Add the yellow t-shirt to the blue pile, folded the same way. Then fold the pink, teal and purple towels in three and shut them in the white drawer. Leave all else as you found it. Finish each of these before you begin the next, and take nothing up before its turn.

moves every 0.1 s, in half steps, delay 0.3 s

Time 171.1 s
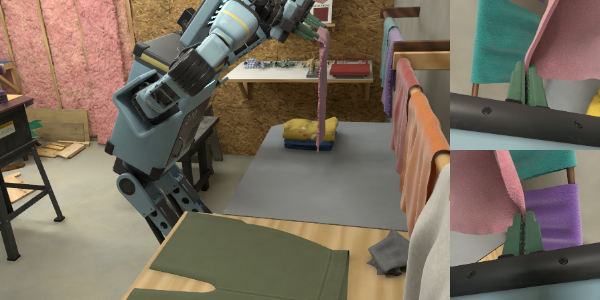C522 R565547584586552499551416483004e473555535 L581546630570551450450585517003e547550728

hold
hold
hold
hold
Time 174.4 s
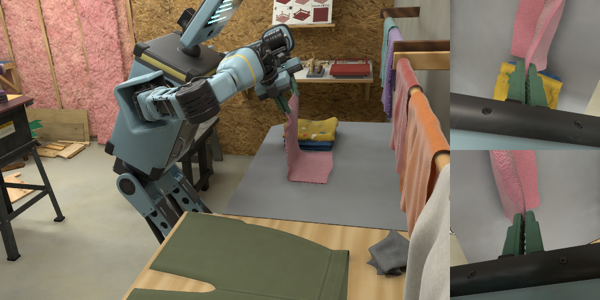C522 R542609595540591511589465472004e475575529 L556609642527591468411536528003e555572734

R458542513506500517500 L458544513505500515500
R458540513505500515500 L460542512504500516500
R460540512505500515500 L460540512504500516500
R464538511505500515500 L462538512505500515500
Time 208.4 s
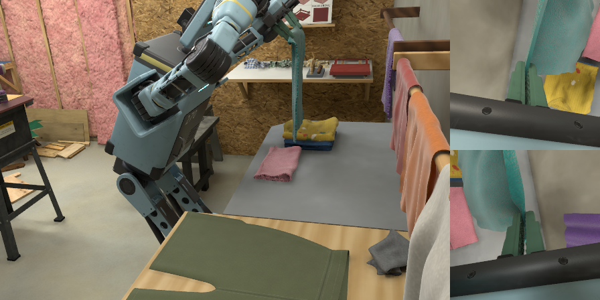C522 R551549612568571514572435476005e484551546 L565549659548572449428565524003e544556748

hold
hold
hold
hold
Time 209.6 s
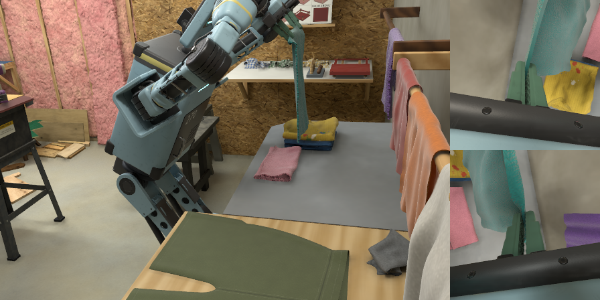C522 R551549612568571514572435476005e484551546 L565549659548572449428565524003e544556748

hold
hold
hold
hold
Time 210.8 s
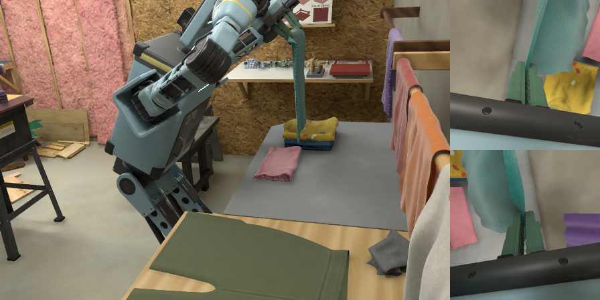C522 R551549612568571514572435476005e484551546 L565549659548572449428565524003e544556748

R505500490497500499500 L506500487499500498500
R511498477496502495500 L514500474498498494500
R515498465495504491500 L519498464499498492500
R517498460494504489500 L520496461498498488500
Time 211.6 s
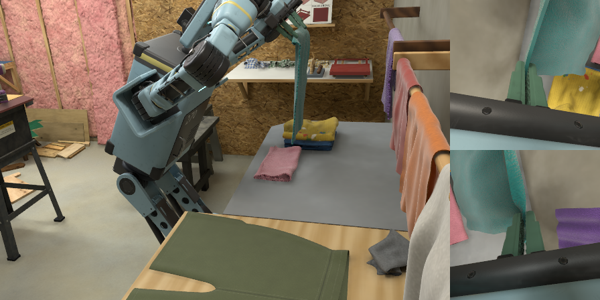C522 R554548603574567509567429478005e482553543 L570548650554567449433571522003e546555742

R521494452493504486500 L525496451497498486500
R520494455493504486500 L524496453496498484500
R519496457493504487500 L522496456499498485500
R518496462494504489500 L522496460497498486500
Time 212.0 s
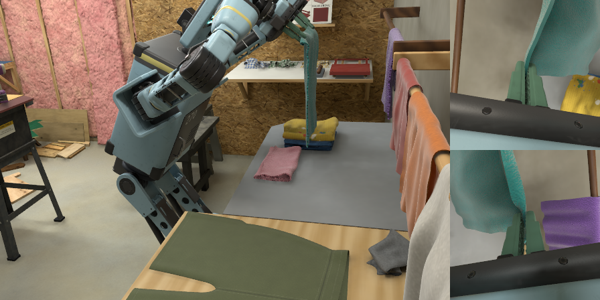C522 R559548594579561504560423479005e478556538 L574548640560561448439577520003e548553734

R516496467495504491500 L518496466498498488500
R513496472495502493500 L513498472499500490500
R507498485 L507498485
R502500495499502498500
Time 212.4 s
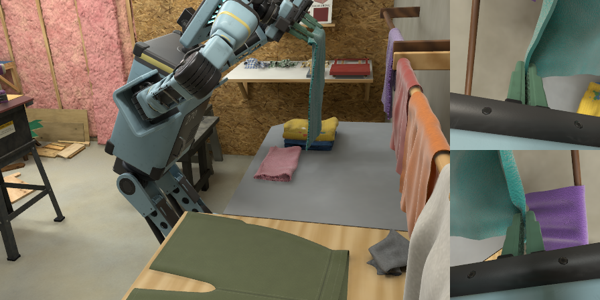C522 R563547585584554499553417481005e476558535 L579547631567554448447583518003e549553727

hold
hold
hold
L500500500499500498500
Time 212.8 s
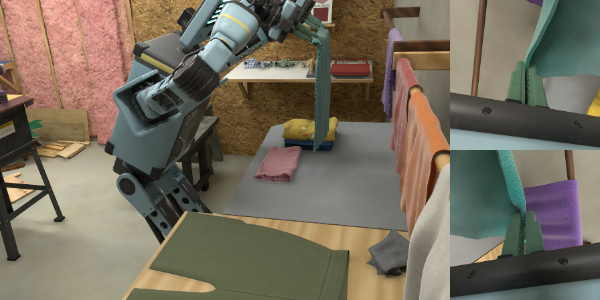C522 R564546582586551497550415482005e476559534 L580547628568552448450584518003e549553725

hold
B500498500
B500494500
B500490500
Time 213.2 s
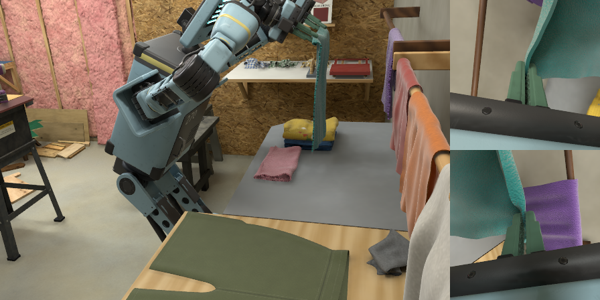C522 R564546582586551497550415482005e476559534 L580547628568551448450585518003e549553726

L498498494 B500485500
B500480500
B500476500
B500473500
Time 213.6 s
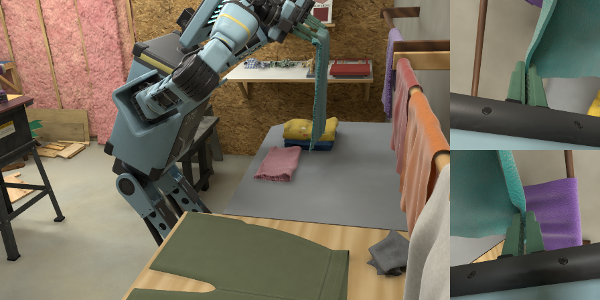C522 R563546579586552497550415482005e474559531 L579547624568551448450585518003e548553722

B500470500
B500467500
B500465500
L499500498 B500463501
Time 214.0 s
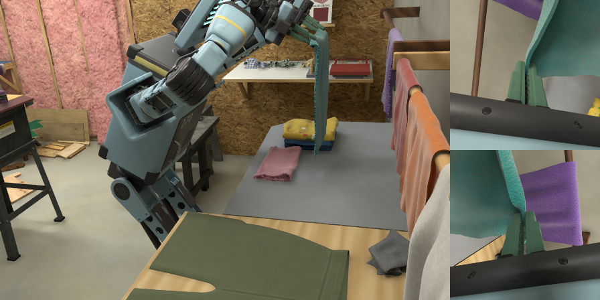C522 R560546570586552497550415482005e471559520 L576546615568551448450585518003e544553711

B500463501
B500463500
B500463500
B500464500
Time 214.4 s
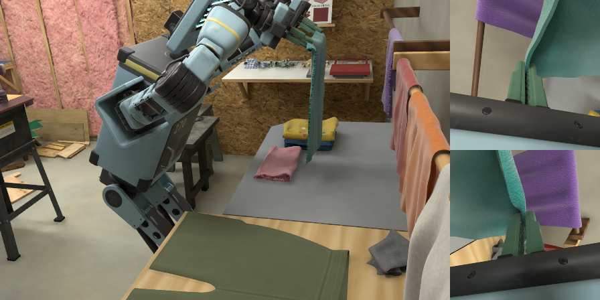C522 R554546553586551497550415482005e465559505 L570546599569551448450585518003e538553696

B500466500
B500469500
B500472500
B500475500
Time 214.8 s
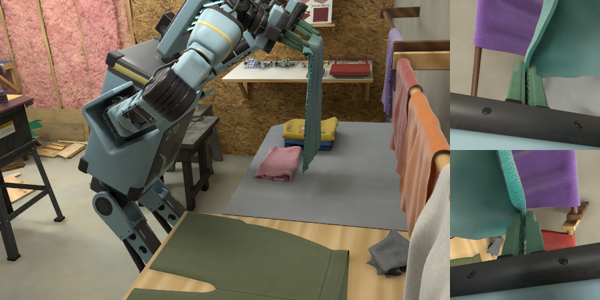C522 R548546538586551497550415482005e460559490 L565546584569551448450585518003e533553681

B500478500
B500482500
B500487500
B500492500
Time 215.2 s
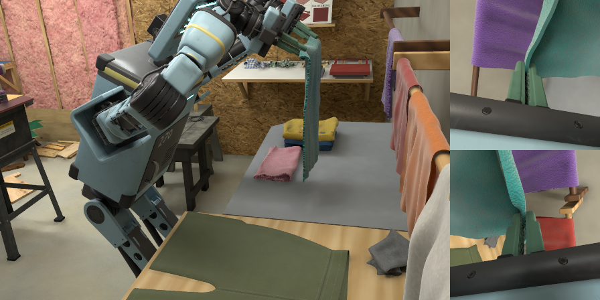C522 R545546528586551497550415482005e456559480 L561546573569551448450585518003e529553671

hold
hold
hold
hold
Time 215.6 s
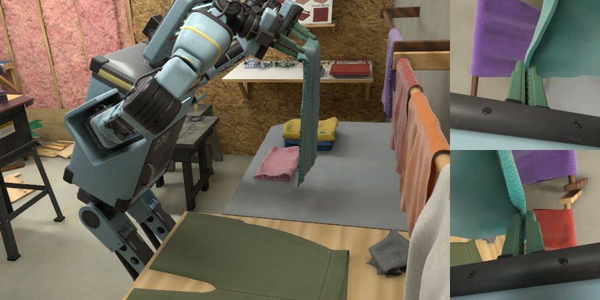C522 R543546524586551497550415482005e455559476 L559546569569551448450585518003e528553667

hold
hold
hold
hold
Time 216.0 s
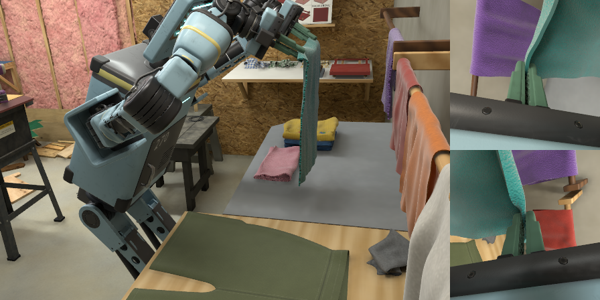C522 R543546524586552497550415482005e455559476 L560546570569551448450585518003e528553667

hold
hold
hold
R512514498501500502500 L512514498501500502500
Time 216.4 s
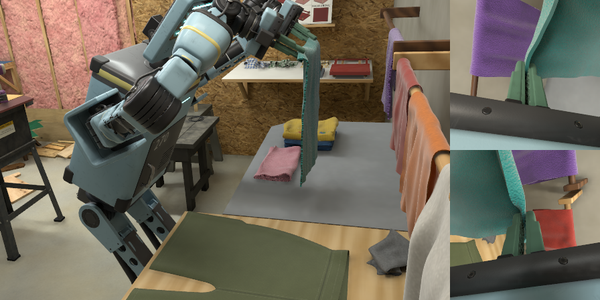C522 R543546524586551497550415482005e455559476 L560546570569551448450585518003e528553667

R523528494502500506500 L521528495501498504500
R528536494503500508500 L528536494504498505500
R526538495500500506500 L526536495505498507500
R521540495500502506500 L522540496503498508500
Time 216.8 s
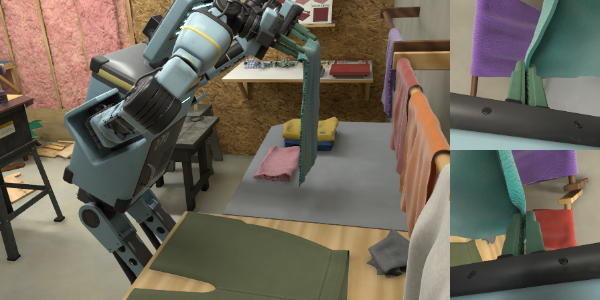C522 R545548524585553497551416482005e456560476 L561548569568552449449584518003e529554667

R518542496503502508500 L518544496503498508500
R515546499503502509500 L515546499505498509500
R512550498502500512500 L510548499505498509500
R508550499502500512500 L506552500505498509500
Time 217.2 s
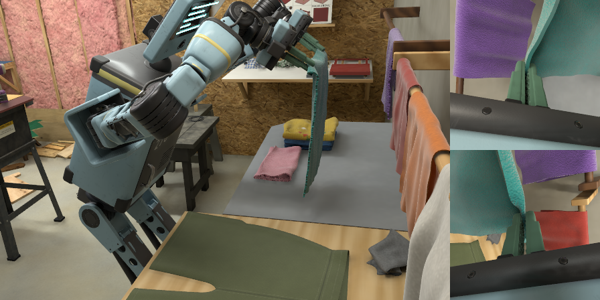C522 R550557523582557497556419480005e459564477 L566557568566557451444581519003e531558665

R500552500502502512500e501512497 L503554501506498511500e506516500
R489554504504502511500 L491554505505498513500e504512505
R477554508505500513500 L477554508505500515500
R466554512505500513500 L466554512505500515500
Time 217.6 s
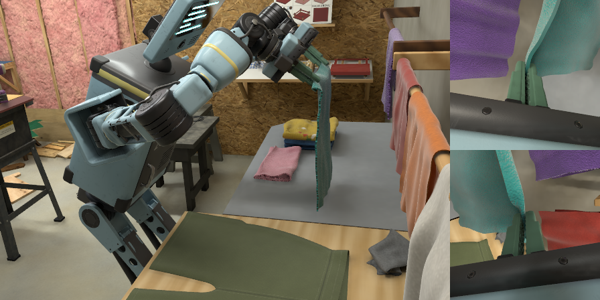C522 R552569522576565498563425478005e461567477 L568569568562564455438575522003e532562665

R458554513505500515500 L458554513505500515500
R454552514506500517500 L454554514506500517500
R452550515506500517500 L453550517507500519500
R451548517506500517500 L451550517507500519500
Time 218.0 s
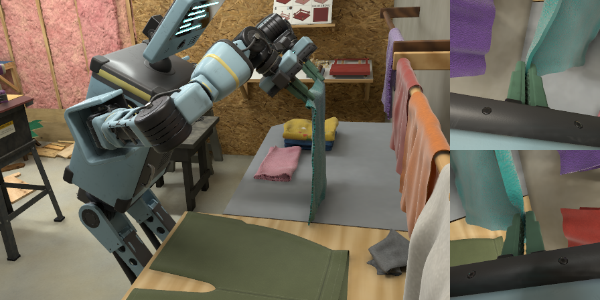C522 R547579524571571499569431476005e459571474 L563579570556571457431569523003e533566667

R449548518505500520500 L448548516507500519500e502512512
R449548518505500520500 L447548517507502519500e501508508
R447550519507500519500 L447548517507502519500
R449550518507500519500 L449550518507500519500
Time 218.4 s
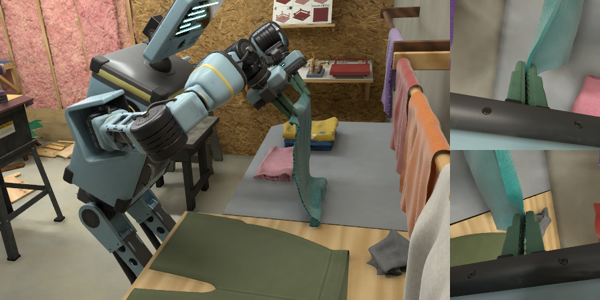C522 R536590528561579503577442473005e457575471 L552590574547579460423558526003e534569670

R450550516507500519500 L451552517507500519500
R450550516507498519500e488514489 L450550516507500519500
R451550517507498519500e488510491 L450548516507500519500e504514505
R453548517507500519500e494512496 L453548517507500519500
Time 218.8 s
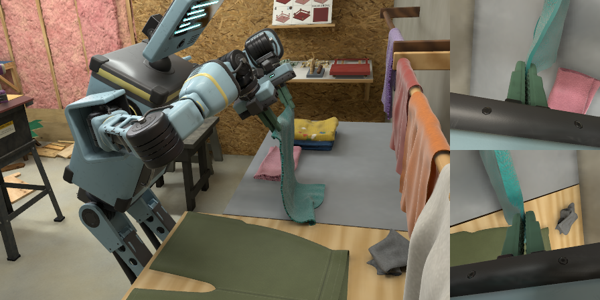C522 R524602532549587507584455470005e455578469 L540602578534587464416545529003e535573672

R453544517507500519500e493520492 L453546517507500519500
R454546514506500517500e494522494 L455548516507500519500
R454546514506500517500e494520496 L456546514506500517500
R457544515506500517500e494516496 L456544514506500517500
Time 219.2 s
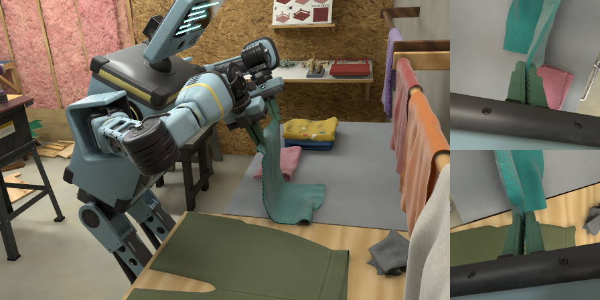C522 R515612535538592511589467469005e453581468 L531612581524592468411534531003e535577673

R459542515505500515500 L456542514506500517500
R460542514505500515500 L460542514504500518500
R462538512505500515500 L462538513503500516500
R464536511503500516500 L464536513505500513500
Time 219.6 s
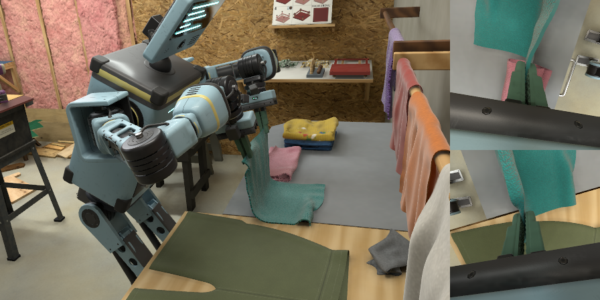C522 R505621539527595515592479468005e451585467 L521621584512595472408521532003e536581673

R466534512503500514500 L466534512505500513500
R468532511504500511500 L470532511505500513500
R472528510504500511500 L472530510504502511500
R474526509504500511500 L473526508504500511500
